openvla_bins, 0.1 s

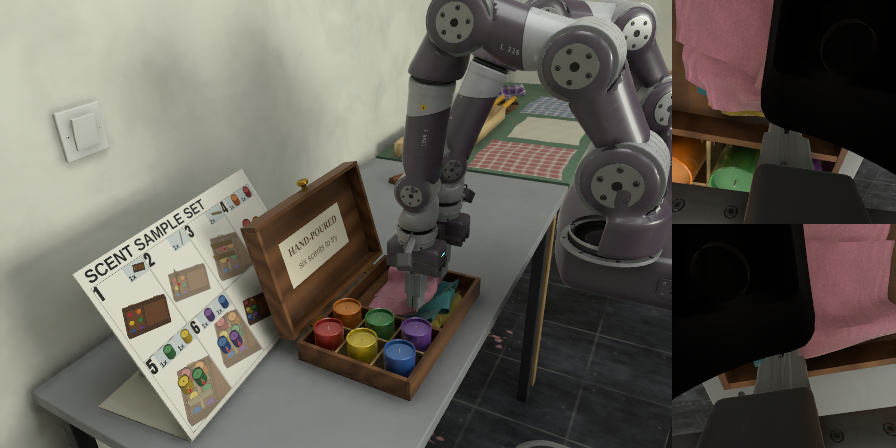R 206 90 1103, 3 90 44, -86 -20 47, 3. L 146 137 1014, 5 88 47, 86 20 -48, 2. Base. Camera 650, -6 -89 -45

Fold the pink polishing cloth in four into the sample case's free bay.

131 131 127 128 128 126 4 131 131 128 128 128 128 0 128 128 128
